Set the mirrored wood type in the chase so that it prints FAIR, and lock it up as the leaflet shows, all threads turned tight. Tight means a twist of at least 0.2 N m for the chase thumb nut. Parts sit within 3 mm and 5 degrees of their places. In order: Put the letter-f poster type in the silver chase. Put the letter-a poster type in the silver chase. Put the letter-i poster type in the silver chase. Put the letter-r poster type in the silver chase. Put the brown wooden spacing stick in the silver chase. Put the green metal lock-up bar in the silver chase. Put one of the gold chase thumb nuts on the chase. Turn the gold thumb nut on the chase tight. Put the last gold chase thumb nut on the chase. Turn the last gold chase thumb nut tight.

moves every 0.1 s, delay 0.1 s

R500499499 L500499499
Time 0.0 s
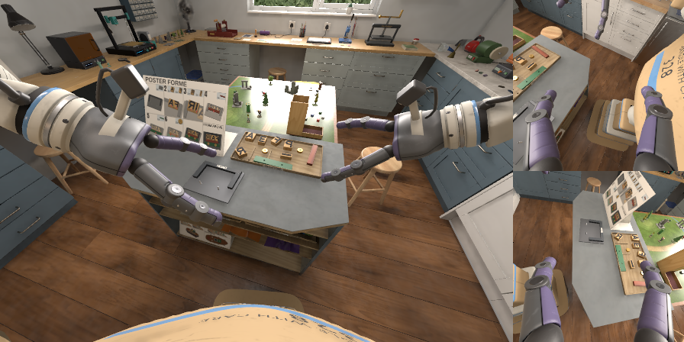C547 R541558317434560544542482589126t500426646i500574647e631537264 L482551292577563507521484404126t500575646i500426647e379530289 E504548

B502501504
B505504514
B510507527
B516511540
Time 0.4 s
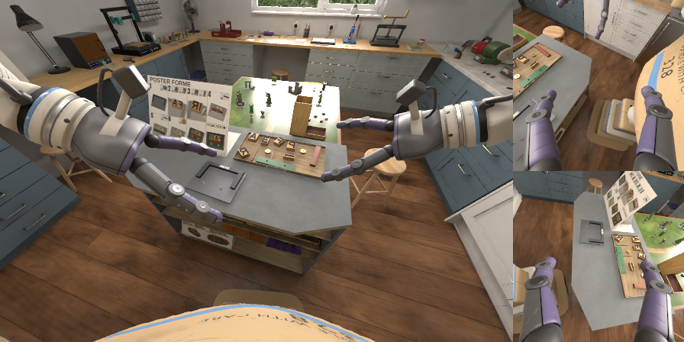C547 R541558317433560544542482589126t500426646i500574647e631537263 L482551293577563507521485403126t500575646i500426647e380530290 E504548

L497499500 B521514552
B524517562
B526519571
B528521575
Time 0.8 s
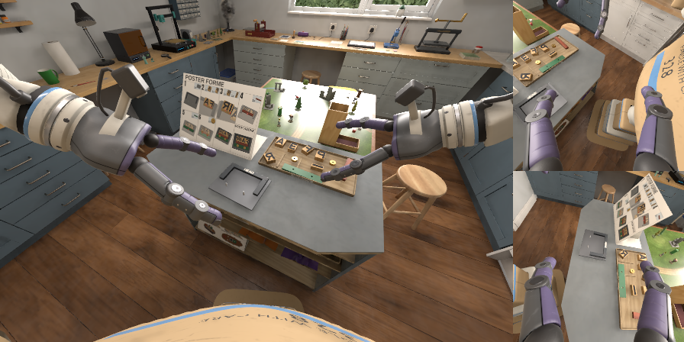C547 R541558317433560544542482589126t500426646i500574647e633538259 L482551293577563507521484404126t500575646i500426647e381530291 E504548

B529521576
B528521575
B528521573
B526519567
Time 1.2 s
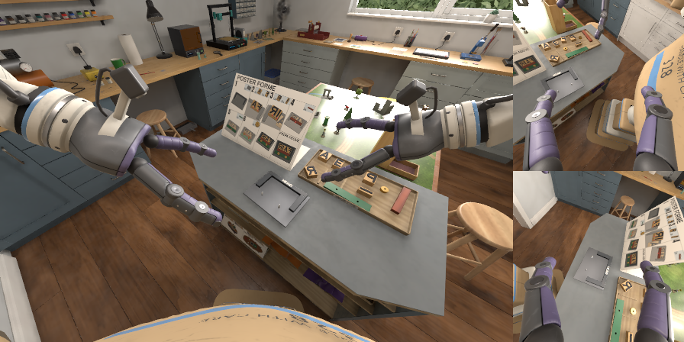C547 R541558317433560544542482589126t500426646i500574647e633537258 L482551292577563507521484404126t500575646i500426647e382530290 E504548

B521515556
R500498497 B517512546
B513509534
B508505519
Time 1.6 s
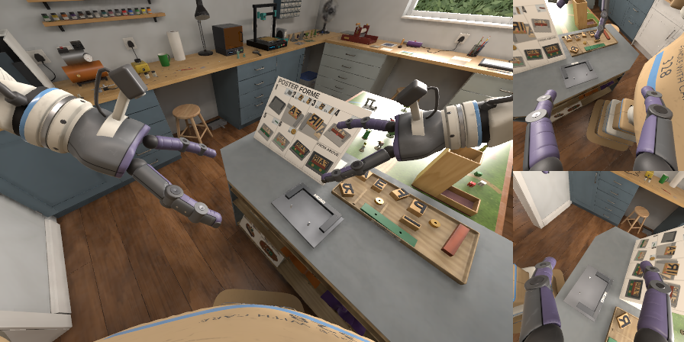C547 R541558317434560544542482589126t500426646i500574647e633537261 L482551292578563507521484404126t500575646i500426647e381530289 E504548

hold
hold
hold
hold
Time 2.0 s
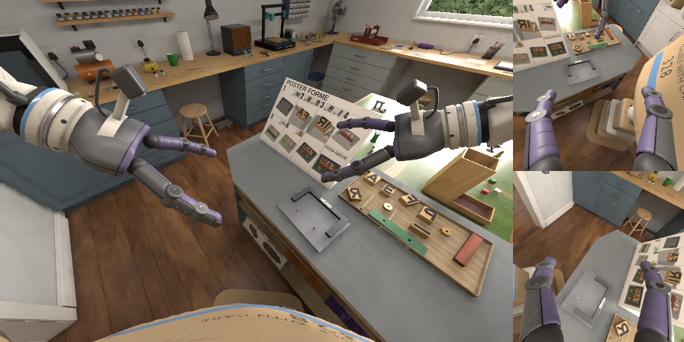C547 R541558317434560544542482589126t500426646i500574647e631537264 L482551292577563507521485404126t500575646i500426647e379530289 E504548

hold
hold
hold
hold
E495500
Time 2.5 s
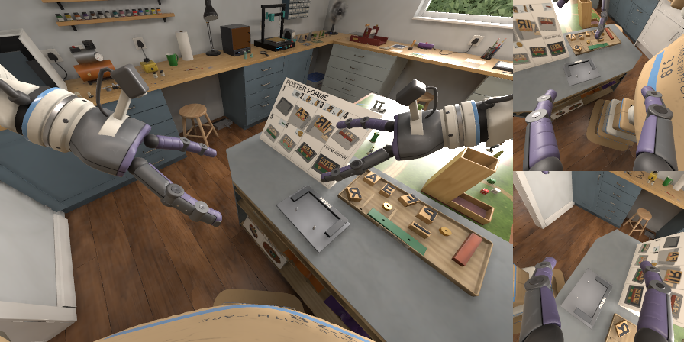C547 R541558317434560544542482589126t500426646i500574647e631537264 L482551292577563507521484404126t500575646i500426647e379530289 E504548

E475500
E443499
E408498
E383498
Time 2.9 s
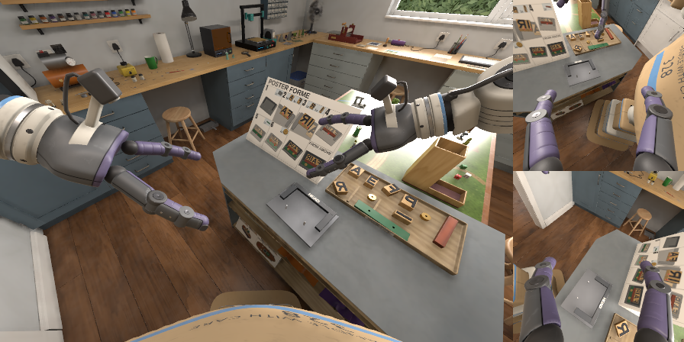C547 R529558322428560535530482594126t500426646i500574647e626537281 L474551289576563517534484407126t500575646i500426647e373530272 E496547

E374498
E381498
E406499
E441499
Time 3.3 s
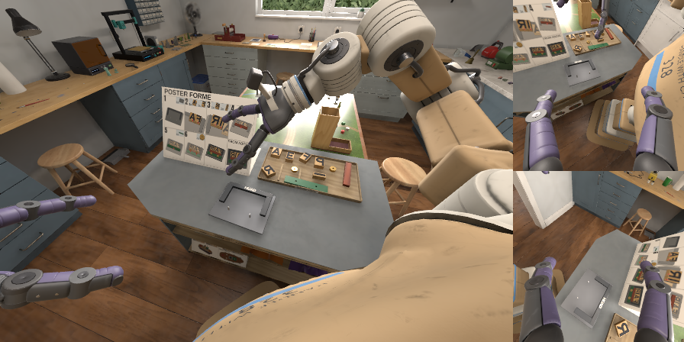C547 R480558325420560495480482596126t500426646i500574647e584538337 L448551269558563552575484436126t500575646i500426647e368531204 E467547

hold
hold
hold
hold
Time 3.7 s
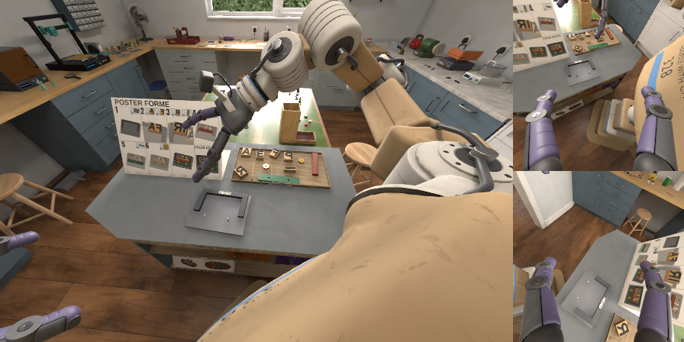C547 R467558321422560484466482592126t500426646i500574647e567538348 L443551261549563560584484448126t500575646i500426647e373531185 E458547

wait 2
R502500502500504499500t500505500i500494500
R503502506501509497500t500512500i500488500
R504504508501513495500t500511500i500489500
R505505510501516495500t500509499i500490499e492487501
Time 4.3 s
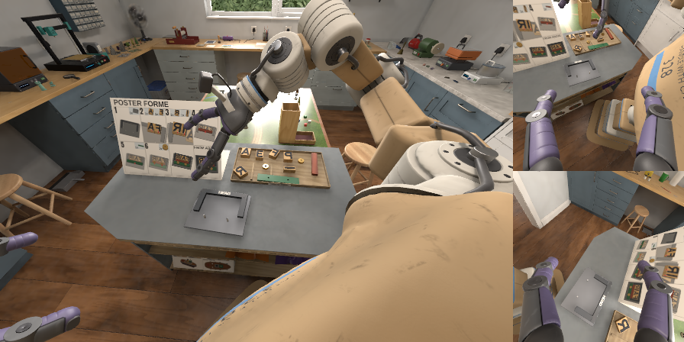C547 R467559322422562488471482594119t500432646i500567647e567537348 L443551261549563560584484448126t500575646i500426647e373531185 E458547

R505506512501517494500t500507500i500489500e492478499
R505506513501518494500t500506500i500489500e489474498
R505506513501518494500t500506500i500488500e486473497
R506506513501519493500t500506500i500489500e485471497
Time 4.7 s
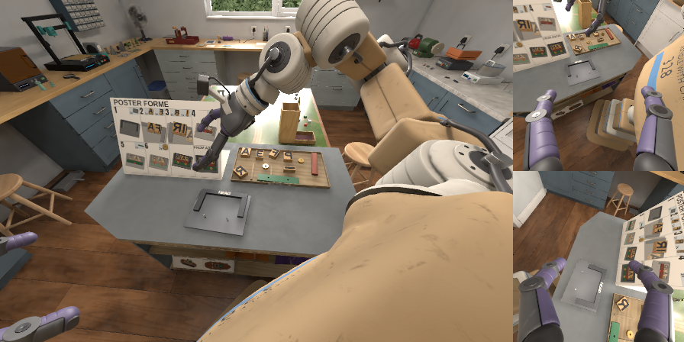C547 R469562328427568507493483598094t500443646i500553647e563529348 L443551261549563560584484448126t500575646i500426647e373531185 E458547

R506506514500519493500t500507500i500489500e483471495
R505506514499519494500t500508500i500495500e482472493
R505506514499519494500t500508500i500495500e482472492
R506506513498519493500t500508500i500496500e481472490
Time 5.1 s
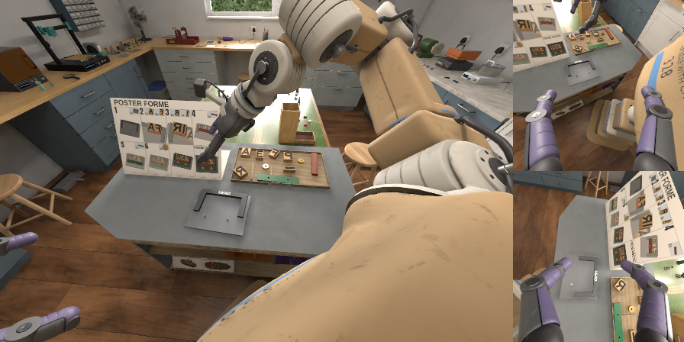C547 R471566335438574525519483597074t500451646i500541647e557517346 L443551261549563560584484448126t500575646i500426647e373531185 E458547

R506506513498519494500t500508500e481474489
R505507513498519494500i500486498e481475488
R505507514497518494500i500499500e483477487
R505506514497518495500e484480487
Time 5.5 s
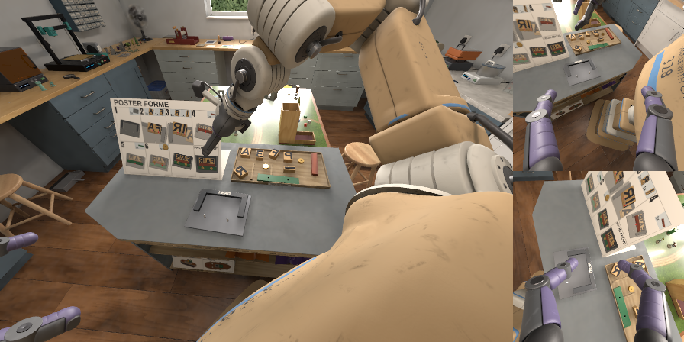C547 R474569341454580537543483589058t500461646i500535647e550506342 L443551261549563560584484448126t500575646i500426647e373531185 E458547

R506506513496518495500e484482487
R507506514496519495500e483483487
R506507514496519495500e483485487
R506507514496518496500e483487487
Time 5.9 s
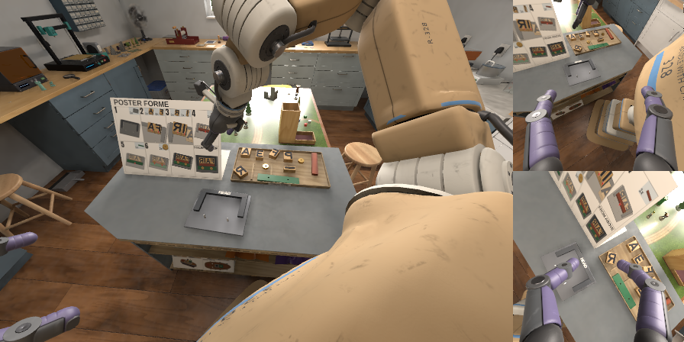C547 R476573348471586543564484575059t500462646i500537647e544497336 L443551261549563560584484448126t500575646i500426647e374530185 E458547

R506507514495518497500e484491489
R507506514495518497500e484498495
R508507514495518497500e485505500
R508507514495518497500e486507502
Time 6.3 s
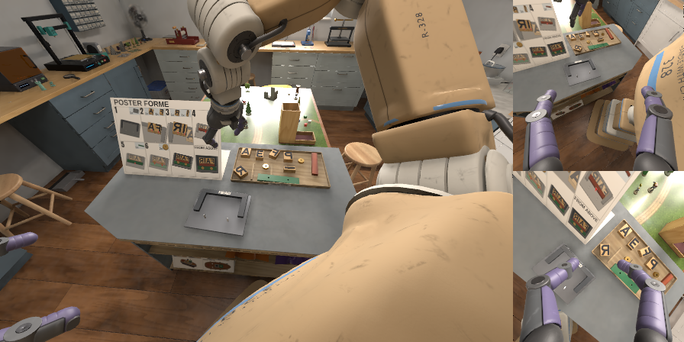C547 R479576355488590542581485556059t500462646i500537647e537494332 L443551261549563560584484448126t500575646i500426647e374531185 E458547

R508507514494518498500e486506500
R508507513494518498500e487503498
R508507514495518499500e487505499
R508508514495519499500e488509502
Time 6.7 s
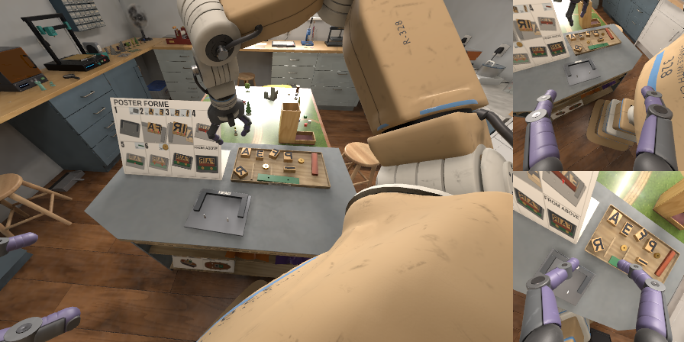C547 R483580360501594535593486534059t500462646i500537647e532496332 L443551261549563560584484448126t500575646i500426647e374531185 E458547

R509508513494518500500
R510508514494518500500
R510508514494519500500
R510507512494517500500
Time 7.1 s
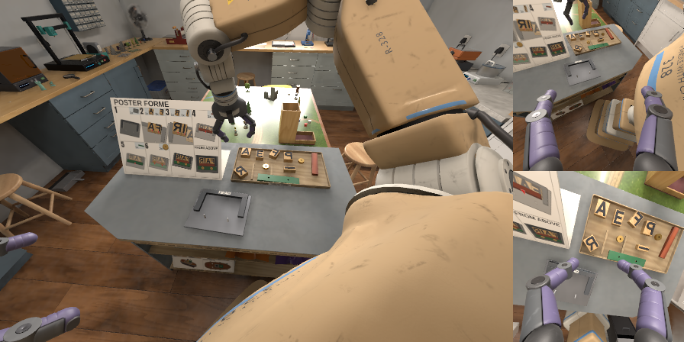C547 R486584366510596525599487509059t500462646i500537647e529500334 L443551261549563560584484448126t500575646i500426647e374530185 E458547

R506503507497510501500
R503500502
R502499499500501500500
hold
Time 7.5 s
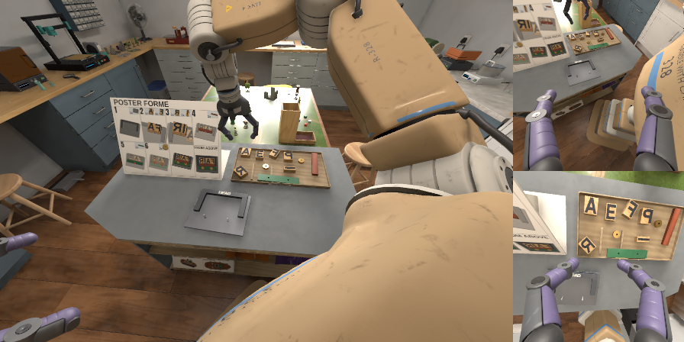C547 R489586370513598518599488493059t500462646i500537647e527503335 L443551261549563560584484448126t500575646i500426647e374530185 E458547

hold
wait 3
R502498499
hold
hold
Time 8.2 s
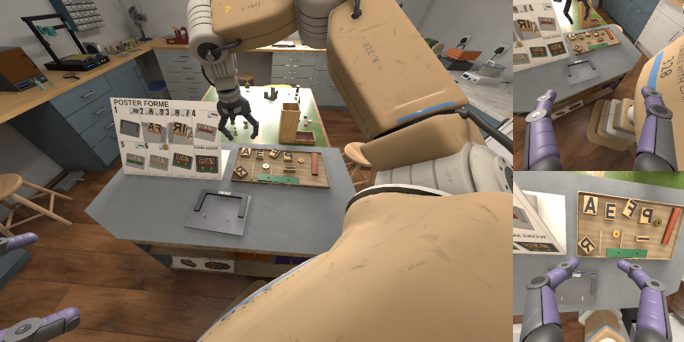C547 R489586370513598518599488493059t500462646i500537647e527503335 L443551261549563560584484448126t500575646i500426647e374530185 E458547

hold
R505502504498507501500
R509506510496515502500
R511509513494519502500
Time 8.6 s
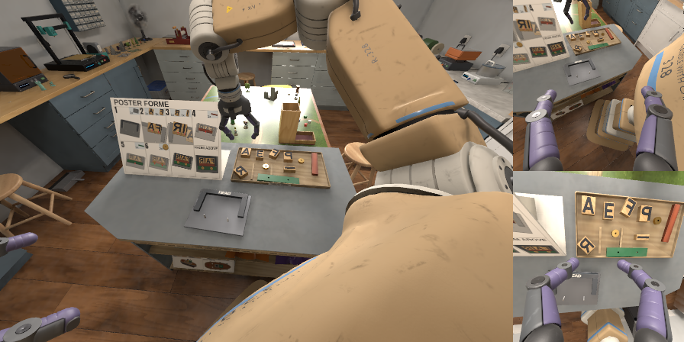C547 R490587371514598515598488486059t500462646i500537647e527504336 L443551261549563560584484448126t500575646i500426647e374531185 E458547

R511508513494519502500
R512508512495518503500
R513508511495518504500
R513508511495518504500
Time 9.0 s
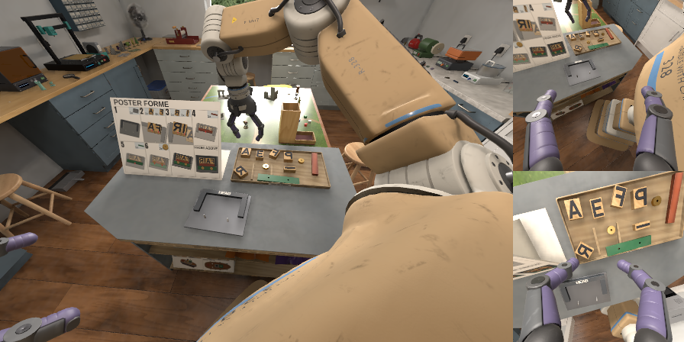C547 R494591376512599503591490461059t500462646i500537647e526509338 L443551261549563560584484448126t500575646i500426647e374530185 E458547

R513508512495518504500
R512508511496518504500
R513508510496519504500
R514508510496519505500e506510506
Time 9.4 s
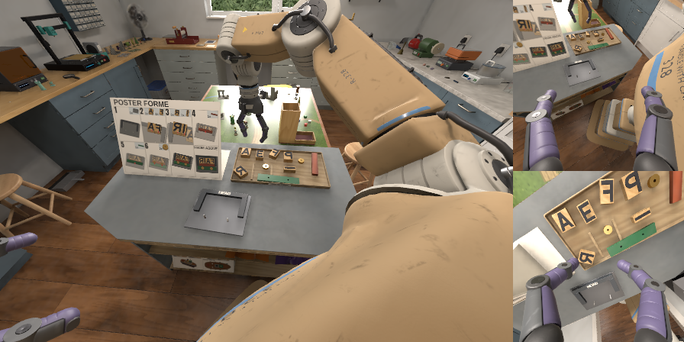C547 R499594381506600493578491438059t500462646i500537647e526516341 L443551261549563560584484448126t500575646i500426647e374530185 E458547

R514509509497518505500
R514508509497518505500
R514509509497518506500
R514509509498519506500
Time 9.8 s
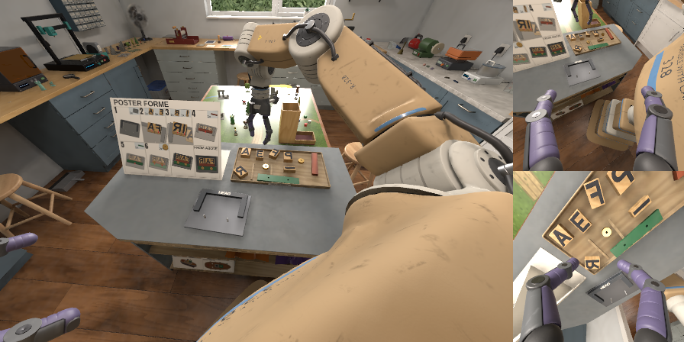C547 R504599386496599487559492420059t500462646i500537647e531520344 L443551261549563560584484448126t500575646i500426647e374530185 E458547

R514508508498519506500
R514508508499518506500
R513508508499518506500
R513509507499518506500
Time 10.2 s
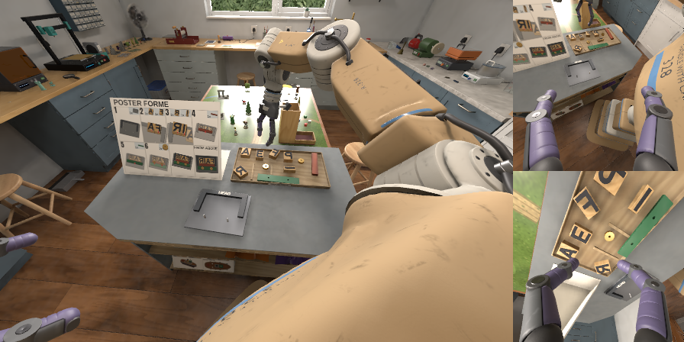C547 R509603390483598488536494407059t500462646i500537647e540524347 L443551261549563560584484448126t500575646i500426647e373531185 E458547

R513509507500518506500
R513509507501518507500
R513509507501518507500
R513510507501519507500
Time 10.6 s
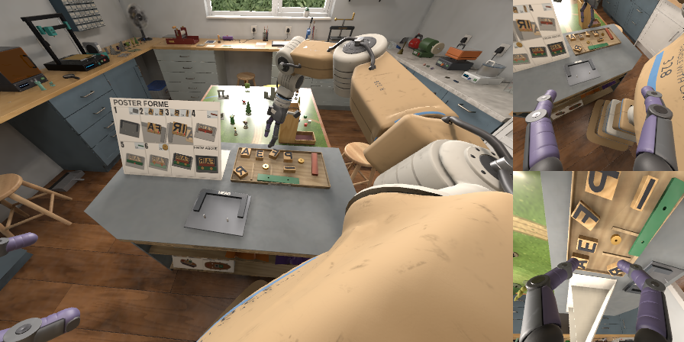C547 R514607394472596493510496401059t500462646i500537647e554529349 L443551261549563560584484448126t500575646i500426647e373531185 E458547

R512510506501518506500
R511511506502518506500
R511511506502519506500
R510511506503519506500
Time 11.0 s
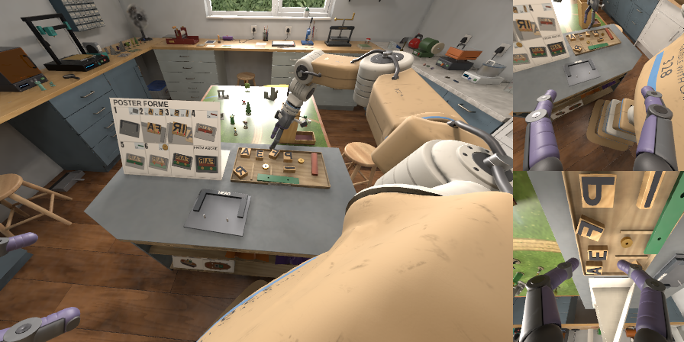C547 R519613398463593504483498401059t500462646i500537647e568535347 L443551261549563560584484448126t500575646i500426647e373531185 E458547

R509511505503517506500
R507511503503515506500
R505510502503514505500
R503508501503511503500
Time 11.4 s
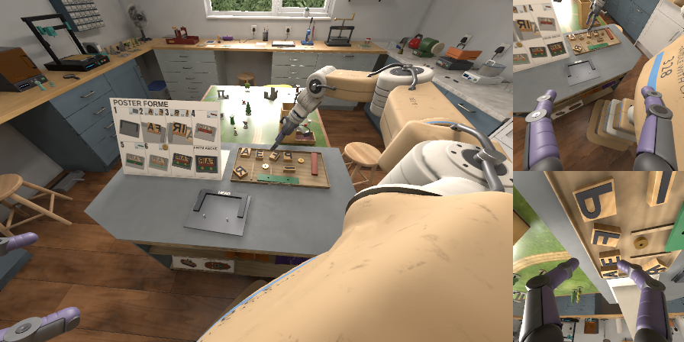C547 R522618401459589517460499408059t500462646i500537647e579540344 L443551261549563560584484448126t500575646i500426647e373531185 E458547

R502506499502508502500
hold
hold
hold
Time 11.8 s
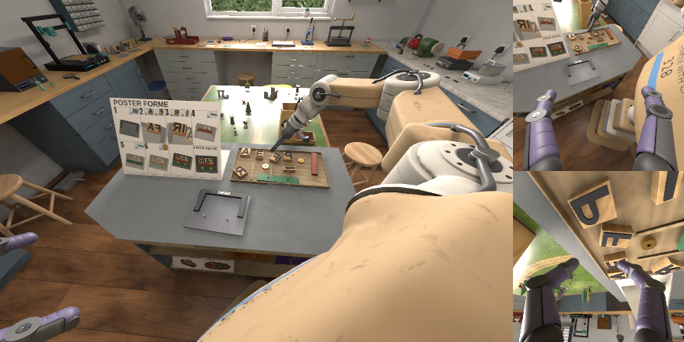C547 R523621401458588523451500413059t500462646i500537647e583542342 L443551261549563560584484448126t500575646i500426647e373531185 E458547

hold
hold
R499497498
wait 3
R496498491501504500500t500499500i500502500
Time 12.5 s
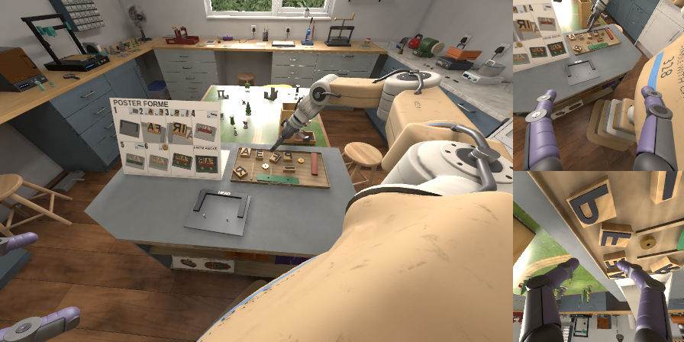C547 R523620401458588523451500413059t500462646i500537647e583542342 L443551261549563560584484448126t500575646i500426647e373531185 E458547

R494499483501506500500
R497500481501505500500
R502501484500503501500t500499500
R503500490
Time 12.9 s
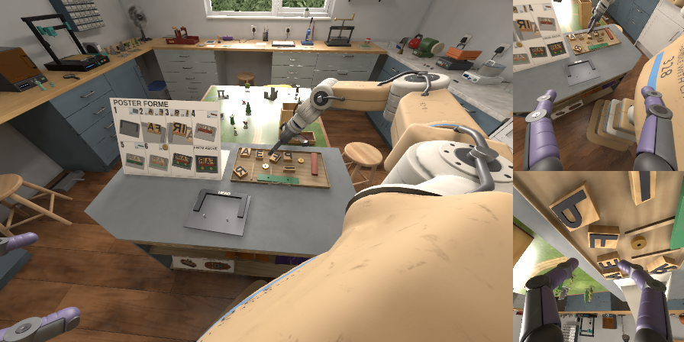C547 R521621396460588527446501416061t500461646i500539647e587542341 L443551261549563560584484448126t500575646i500426647e373531185 E458547

hold
hold
hold
R500506498500500499500t500503500i500496500
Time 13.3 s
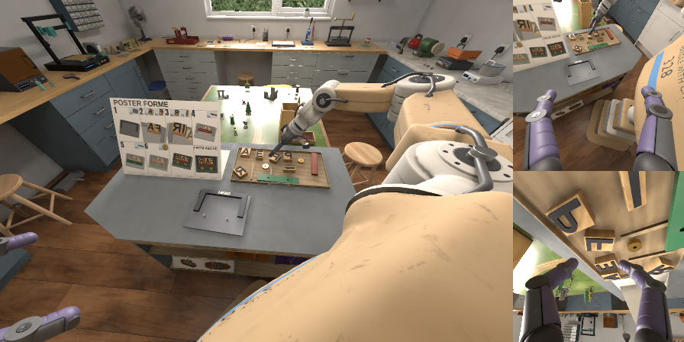C547 R522621394459588527445500416062t500461646i500539647e588542339 L443551261549563560584484448126t500575646i500426647e373531185 E458547

R500513497t500508499i500489498
R500517497500499500500t500503499i500495499
R500517498t500498500i500503500
R500513499500500500500i500506501
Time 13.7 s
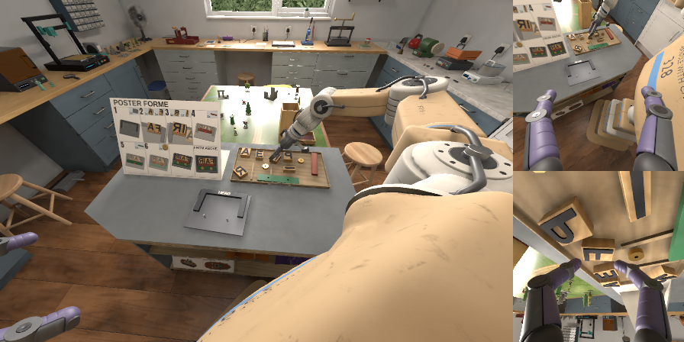C547 R522628394460588526446500416050t500465645i500532646e587544340 L443551261549563560584484448126t500575646i500426647e373531185 E458547

R500509498
R500503498
hold
R500498499
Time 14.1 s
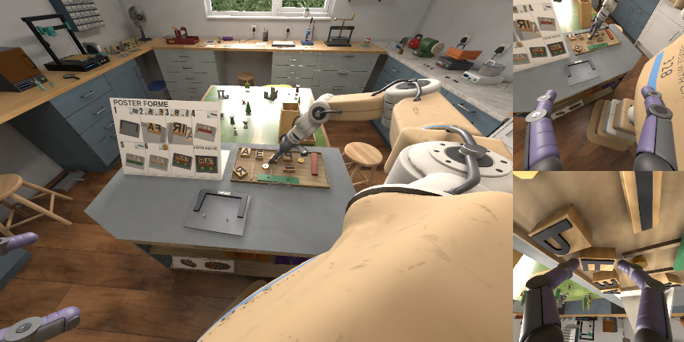C547 R522631394460588526446500416059t500462646i500537647e586545341 L443551261549563560584484448126t500575646i500426647e373531185 E458547

hold
Rt500505500i500495500
hold
Rt500505500i500495500
Rt500505500i500495500
Rt500505500i500495500
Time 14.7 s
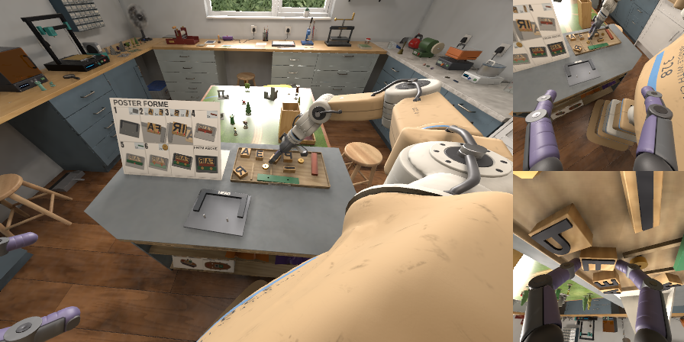C547 R522631394460588526446500416050t500467646i500533647e586545341 L443551261549563560584484448126t500575646i500426647e373531185 E458547

Rt500501500i500498500
Rt500504499i500492498
Rt500509498i500486497
R500496499t500512497i500483495
R500486499t500511497i500484496
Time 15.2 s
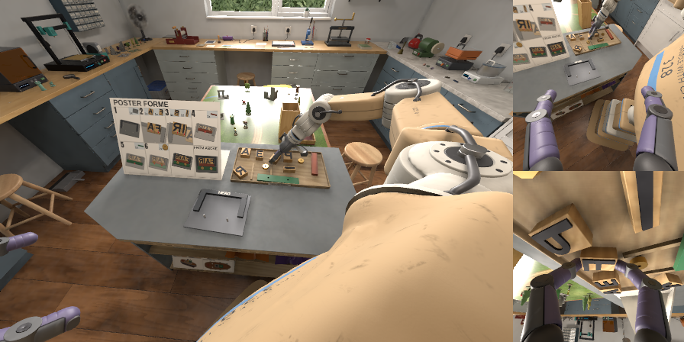C547 R522631394460588526446500416046t500469646i500531646e586545341 L443551261549563560584484448126t500575646i500426647e373531185 E458547

R499475497t500512497i500483496
R494465490500497500500
R489461482500494500500
R480469471500493500500
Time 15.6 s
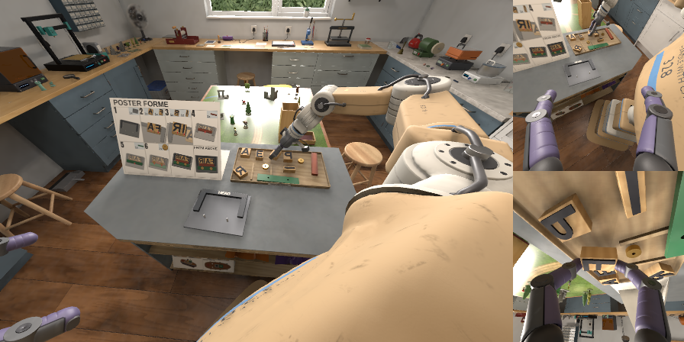C547 R521623392460588525447500415045t500469646i500530646e588543339 L443551261549563560584484448126t500575646i500426647e373531185 E458547

R474482461500492500500
R469491455500492500500
R468496453499492500500
R469500452499491500500e485498509
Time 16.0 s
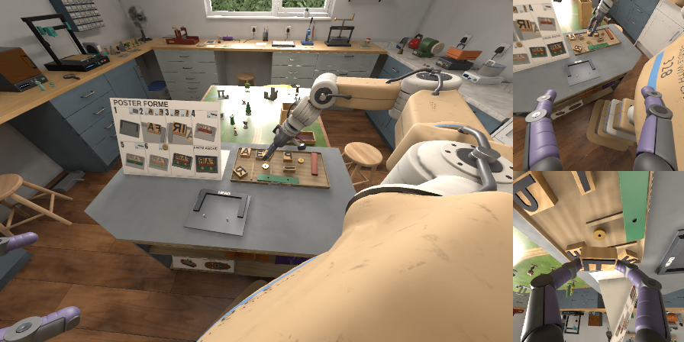C547 R511614378457588522456501410045t500469646i500530646e589541339 L443551261549563560584484448126t500575646i500426647e373531185 E458547

R469501453499491500500e481498510
R470501454500492500500e476499511
R470502453500492500500
R470503455499492500500
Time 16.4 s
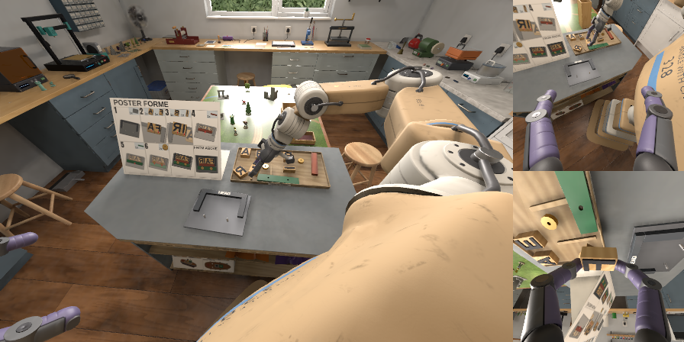C547 R497615358455588516467501406045t500469646i500530646e581540343 L443551261549563560584484448126t500575646i500426647e373531185 E458547

R470506455499491500500
R474508461500492500500
R479510466500494501500
R486512477499496501500
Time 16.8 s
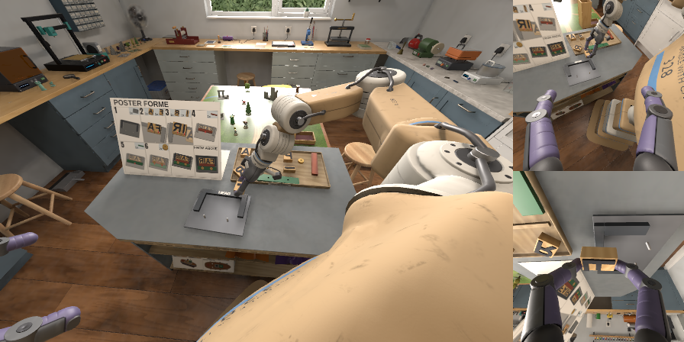C547 R485618341454588511478501402045t500469646i500530646e567542348 L443551261549563560584484448126t500575646i500426647e373531185 E458547

R493513486499497500500
R497508493500498500500
hold
hold
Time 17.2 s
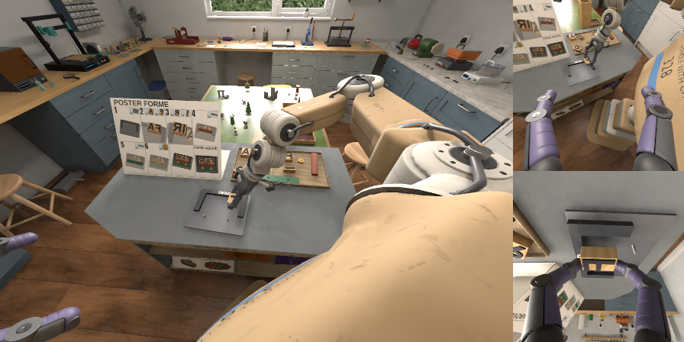C547 R480623334453588508483500401045t500469646i500530646e561546349 L443551261549563560584484448126t500575646i500426647e373531185 E458547

hold
hold
R501499500
hold
R501499500
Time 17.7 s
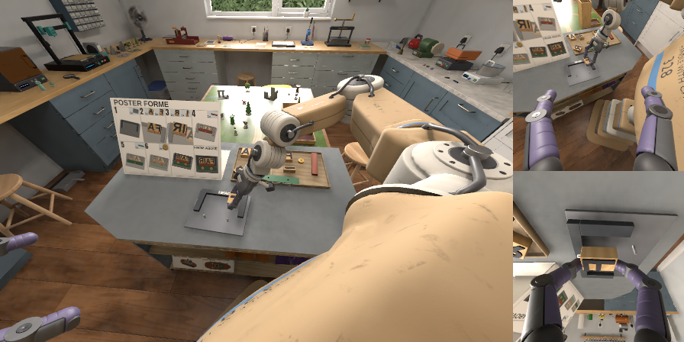C547 R481623334453588508483500401045t500469646i500530646e561546349 L443551261549563560584484448126t500575646i500426647e373531185 E458547

hold
R501499499
hold
R501499499
R501501499
R501503499499499499500
R500504499e496500500
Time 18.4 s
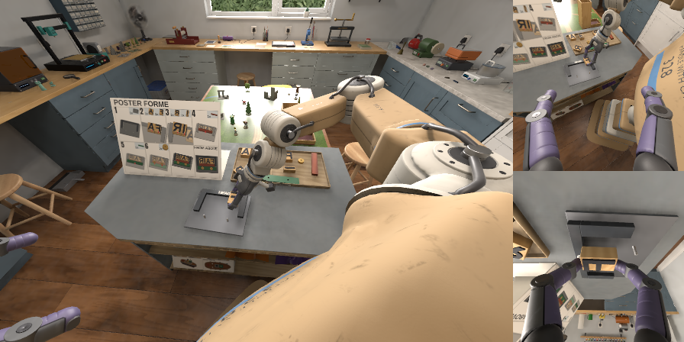C547 R481623334453588508483500401045t500469646i500530646e562546349 L443551261549563560584484448126t500575646i500426647e373531185 E458547

R500504499e496499500
R500504500
R501505500
R501504499
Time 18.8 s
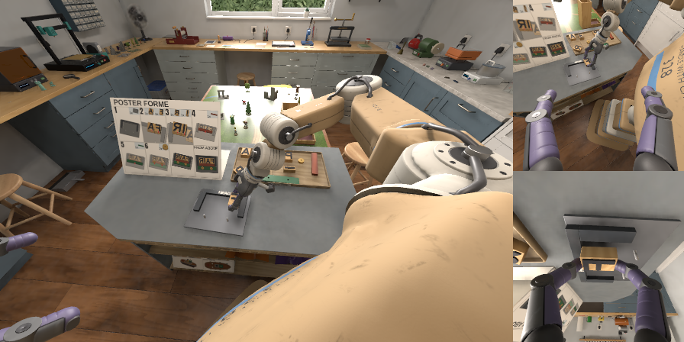C547 R481626334454589507484499401045t500469646i500530646e561546349 L443551261549563560584484448126t500575646i500426647e373531185 E458547

R502504499501500500500
R502503499503500499500
R502503499505500499500
R502502499506500499500
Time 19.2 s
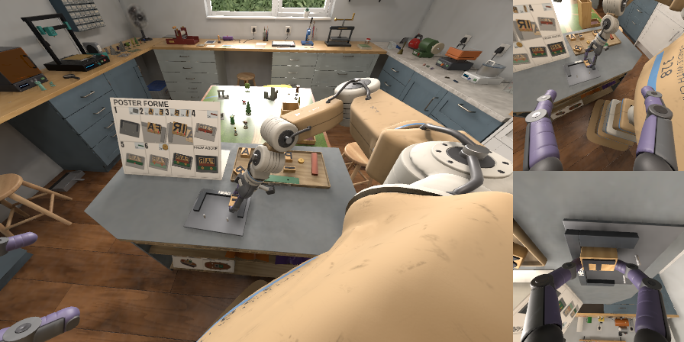C547 R481628334455589508484501401045t500469646i500530646e561548349 L443551261549563560584484448126t500575646i500426647e373530185 E458547

R502502499506501499500
R501502498505500499500
R501502498504500500500
R501501498502500500500
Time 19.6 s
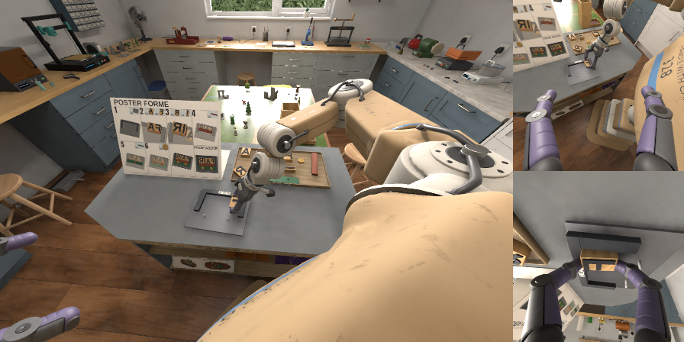C547 R481629334456588516484509402045t500469646i500531646e557549349 L443551261549563560584484448126t500575646i500426647e374530185 E458547

hold
hold
Rt500508499i500488498
R501499499t500502500i500497500
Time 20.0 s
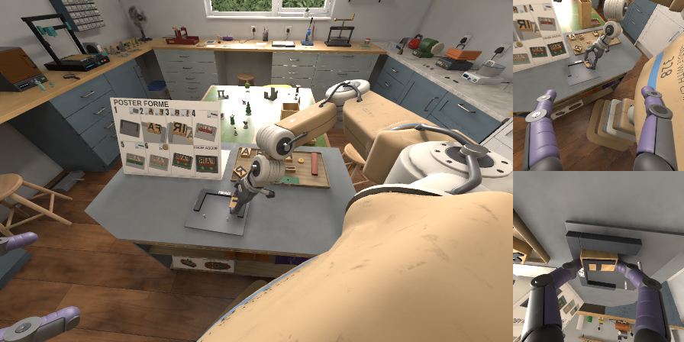C547 R481630334456588518484512402045t500469646i500531646e556549349 L443551261549563560584484448126t500575646i500426647e373531185 E458547

R501498499t500498500i500501500
R501496499t500496500i500503500
R501486499t500494500i500506500
R501473501t500495500
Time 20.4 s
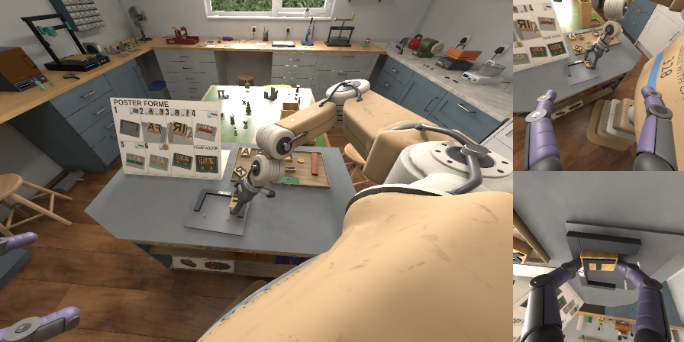C547 R482629334456588517484511402050t500467646i500533647e557549349 L443551261549563560584484448126t500575646i500426647e373531185 E458547

R501462508500500498500
R502457517501500495500i500501500
R504461531503500491500
R505468543504500487500e490468498
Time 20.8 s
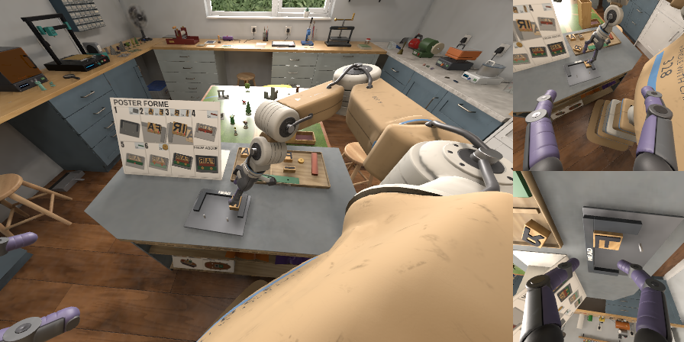C547 R482615338458589518484512402059t500462646i500537647e557539350 L443551261549563560584484448126t500575646i500426647e373531185 E458547

R506476549504500486500e487469497
R506483552504500487500e485471496
R507490554503500492500e492482497
R507496555500501497500
